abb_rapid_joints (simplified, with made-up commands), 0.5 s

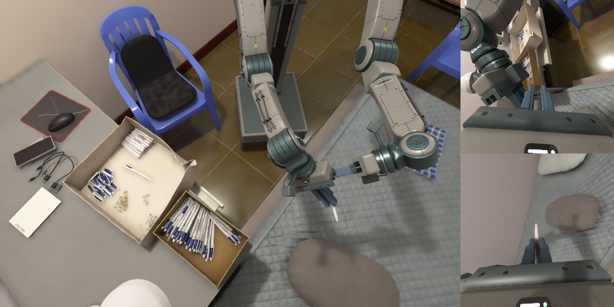R joints 47 -4 64 35 -70 24, 848 -70 222, 57 60 -57, -10 -63 -77, 8. L joints 57 -11 46 49 -89 -150, 780 -65 236, 4 -83 -55, -26 53 -81, 12. Torso joints 748. Camera 960 -342 850, -40 2 -92, 8 100 -1
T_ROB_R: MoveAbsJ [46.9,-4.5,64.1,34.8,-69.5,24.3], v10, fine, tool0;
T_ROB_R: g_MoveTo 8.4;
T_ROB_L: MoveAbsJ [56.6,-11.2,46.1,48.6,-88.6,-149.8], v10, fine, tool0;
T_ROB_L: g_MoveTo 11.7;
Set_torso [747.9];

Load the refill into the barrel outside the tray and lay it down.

T_ROB_R: g_MoveTo 5.6;
T_ROB_L: MoveAbsJ [56.5,-11.2,46.2,48.6,-88.7,-149.7], v10, fine, tool0;
T_ROB_L: g_MoveTo 0.0;
